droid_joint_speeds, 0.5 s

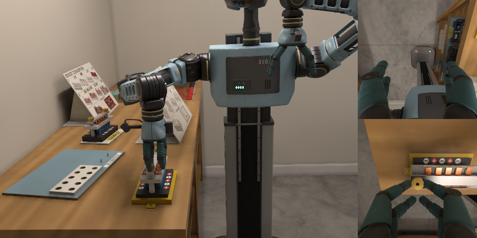R joints 75 48 -64 79 -103 103 26, 548 -309 975, 0 0 -100, -100 -3 0, 20, tips 18 -17 131, 19 19 131, -19 11 129, -19 -10 128. L joints 137 40 -92 116 -45 99 -11, 308 102 1187, 0 0 -100, 0 -100 0, 112, tips 19 66 131, 19 -66 131, -19 -66 131, -19 66 131. Torso joints 687. Base. Camera 1532 -133 1390, -96 -10 -28, -9 99 -5

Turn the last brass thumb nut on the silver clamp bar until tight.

[-0.03, -0.08, 0.11, -0.20, -0.12, 0.03, 2.07, 0.96, 0.001, 0.009, -0.003, -0.002, -0.013, -0.004, 0.000, -0.013, -0.003, 0.000, 0.014, -0.005, 0.00, 0.00, 0.00, 0.00, 0.00, 0.00, 0.00, 0.00, 0.000, 0.000, 0.000, 0.000, 0.000, 0.000, 0.000, 0.000, 0.000, 0.000, 0.000, 0.000, 0.000, 0.000, 0.000, 0.000]
